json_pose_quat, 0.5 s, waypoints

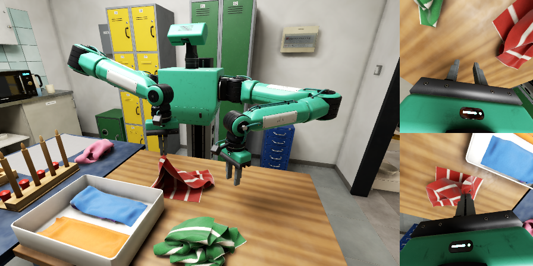R 520 38 188, 6 0 -100, 49 -87 3, 2. L 508 296 110, 1 0 -100, -71 -71 -1, 34. Base. Camera 1081 338 516, -89 -25 -38, -27 96 0
{"right": {"position": [0.520, 0.038, 0.188], "rotation": [0.006, 0.967, 0.254, 0.031], "gripper": 0.002}, "left": {"position": [0.508, 0.296, 0.110], "rotation": [0.003, -0.924, 0.383, -0.004], "gripper": 0.034}, "base": [0.000, 0.000, 0.000]}

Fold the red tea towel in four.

{"right": {"position": [0.520, 0.007, 0.193], "rotation": [0.019, 0.906, 0.422, 0.040], "gripper": 0.005}, "left": {"position": [0.514, 0.265, 0.095], "rotation": [0.003, -0.924, 0.383, -0.005]}}
